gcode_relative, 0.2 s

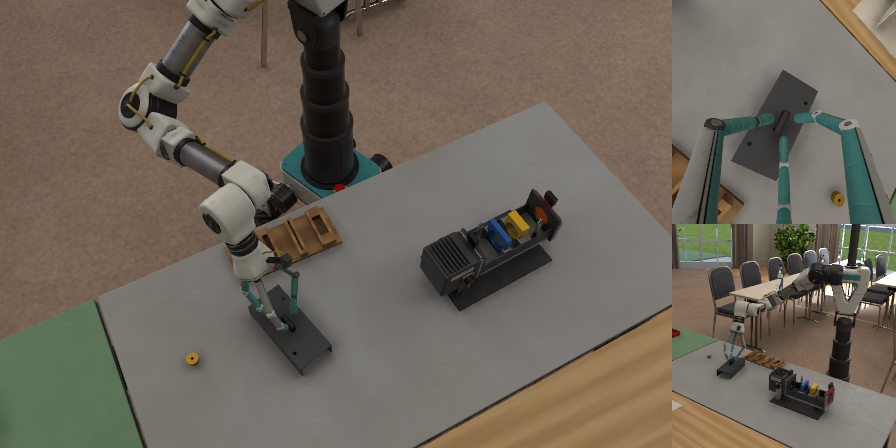R 442 -615 77, 44 -6 -89, -14 -99 0, 35, tips 0 -24 199, 21 12 199, -21 12 199. Base. Camera 893 -907 1291, -36 38 -85, 75 66 -3

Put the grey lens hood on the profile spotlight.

G91 G1 X2.4 Y-0.5 Z-9.0 A0.0 B0.0 C0.0 S27.1
M100 (thumb) 0.0 3.0 0.0
M100 (index) -2.0 -1.0 0.0
M100 (middle) 1.0 -1.0 0.0
